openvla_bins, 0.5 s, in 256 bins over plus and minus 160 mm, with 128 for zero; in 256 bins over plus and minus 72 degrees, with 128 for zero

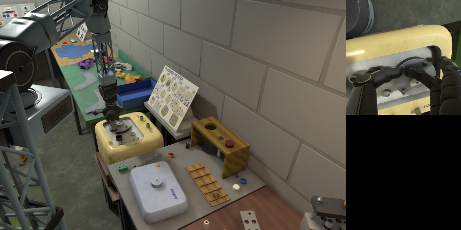R -348 80 1503, -4 78 63, -26 -62 74, 5, tips 0 -15 159, 30 98 175, 0 13 161, -30 94 176. Camera 878, 0 -85 -52

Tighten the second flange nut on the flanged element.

127 130 128 128 103 114 11 128 109 142 128 128 128 128 156 151 128 128 128
